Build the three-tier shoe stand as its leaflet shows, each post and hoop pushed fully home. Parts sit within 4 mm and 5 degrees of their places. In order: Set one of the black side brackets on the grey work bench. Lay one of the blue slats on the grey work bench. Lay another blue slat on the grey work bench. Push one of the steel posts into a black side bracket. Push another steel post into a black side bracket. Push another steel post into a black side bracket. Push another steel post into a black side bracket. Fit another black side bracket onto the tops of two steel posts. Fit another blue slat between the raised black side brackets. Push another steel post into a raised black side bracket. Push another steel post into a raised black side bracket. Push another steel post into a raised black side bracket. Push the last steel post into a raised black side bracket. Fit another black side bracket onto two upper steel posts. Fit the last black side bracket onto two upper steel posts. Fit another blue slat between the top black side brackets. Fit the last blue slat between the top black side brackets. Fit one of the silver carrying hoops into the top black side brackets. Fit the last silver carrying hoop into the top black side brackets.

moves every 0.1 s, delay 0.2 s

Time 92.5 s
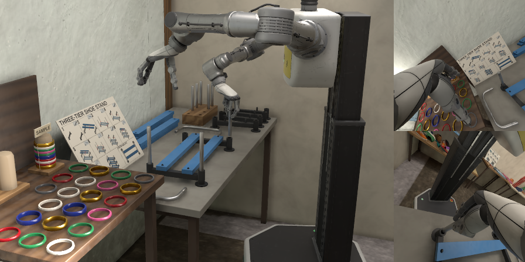C519 R542664803499600498573500431007t516537634i525558635m507562636r489547560e573600886 L471598673493600502595507469104t509510633i525388635m506387635r489387631e559541601

R500503500t496511497i499498500
R500504500t496511497
R500503500t496511496i499498499
R500501500t496511497
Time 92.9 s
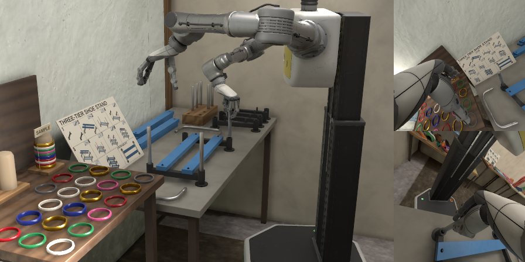C519 R541665803499600499572500431007t516537634i525558635m507562636r489547560e573601886 L471598673493600502595507469104t509510633i525388635m506387635r489387631e559541601

Rt496511496
R501500500t496511496
Rt496511496
Rt496511496
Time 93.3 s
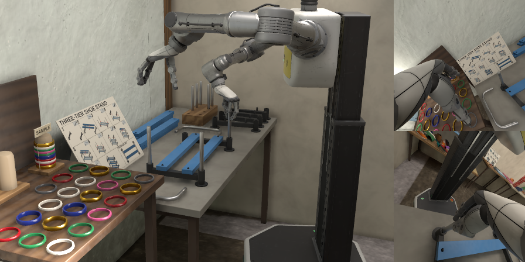C519 R541666803499600498572500431007t516537634i525558635m507562635r489547560e573601886 L471598673493600502595507469104t509510633i525388635m506387635r489387631e559541601

Rt496511497
Rt496511497
R501500501t496511497
Rt496511496
Rt496511496m500491495
Rt496511496
Rt496511497
Rt496511497m499491496
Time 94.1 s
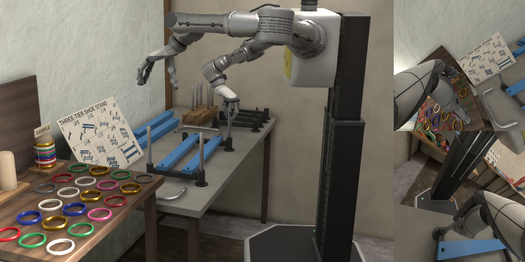C519 R541666803499600498572500431007t516537634i525558635m507562635r489547560e573601886 L471598673493600502595507469104t509510633i525388635m506387635r489387631e559541601

Rt496511497
R501500499t496511497
R501501499t496511497
R501502499t496511497
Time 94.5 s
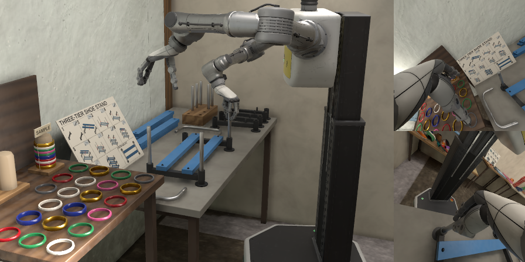C519 R541666803499600498572500431007t516537634i525558635m507562635r489547560e573601886 L471598673493600502595507469104t509510633i525388635m506387635r489387631e559541601

R501503500t496511496
R501503500t496511496
R501503501t496513495
Rt496515495i500497499m499490495
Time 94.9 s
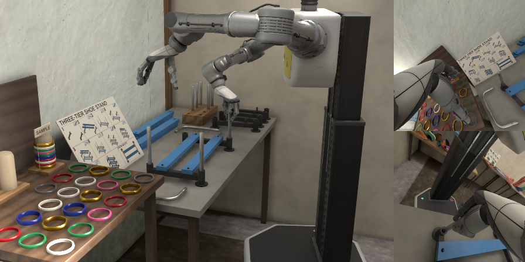C519 R541667802498600498573500431007t516537634i525557635m507562635r489547560e573602885 L471598672493600502595507469104t509510633i525388635m506387635r489387631e559541601

Rt496516495m499489495
Rt496516495i499497499
Rt496516495
R501499500t496516495
R501496500t496516495
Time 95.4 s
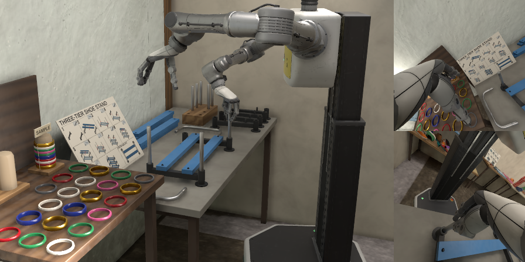C519 R541667802498600498573500431006t516538634i526557635m506562635r489547560e573602885 L471598673493600502595507469104t509510633i525388635m506387635r489387631e558541601

R501495500t496515495
R501495500t496510497i500498500m500491496
Rt496510497
Rt496510497
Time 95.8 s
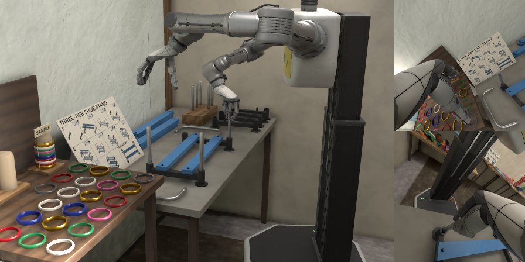C519 R541665802499600498572500431006t516538634i525558635m506562635r489547560e573601886 L471598673493600502595507469104t509510633i525388635m506387635r489387631e559541601

Rt496511497i499498499
Rt496511497
Rt496511496
R501501502t496511496
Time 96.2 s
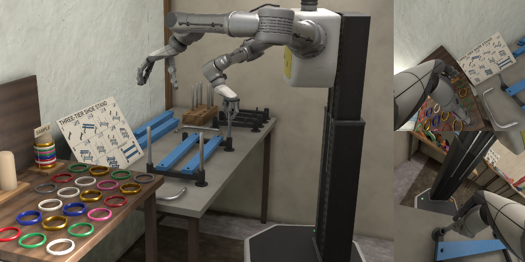C519 R541665802499600498572500431007t516537634i526557635m506562635r489547560e573601886 L471598673493600502595507469104t509510633i525388635m506387635r489387631e559541601

R501503503t496511496
R501503502t496511497
R501503501t496511497
R501503500t496511497
